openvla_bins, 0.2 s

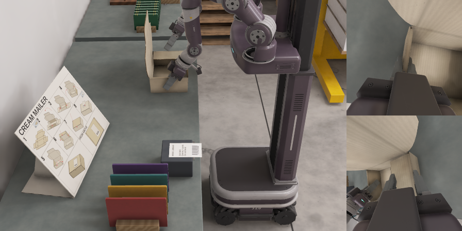R -27 -327 2167, -55 82 15, 3 -16 99, 48. L -29 -135 2014, -53 68 50, 1 -58 81, 13. Base. Camera 1103, -3 -81 -58

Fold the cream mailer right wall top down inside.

129 119 142 115 130 126 152 128 128 128 128 128 128 1 128 128 128
